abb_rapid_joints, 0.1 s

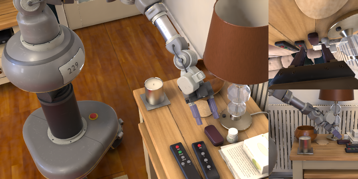R joints -44 93 -57 74 44 12 46, 708 25 636, 58 -47 -67, 63 78 0, 56. Torso joints 20. Camera 1014 -845 1648, -42 60 -68, 87 49 -10
MoveAbsJ [-44.4,93.3,-56.6,73.7,43.5,12.3,46.0], vmax, fine, tool0;
g_MoveTo 56.0;
Set_torso [20.4];

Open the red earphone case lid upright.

MoveAbsJ [-42.0,97.4,-58.9,67.3,43.7,14.8,48.6], vmax, fine, tool0;
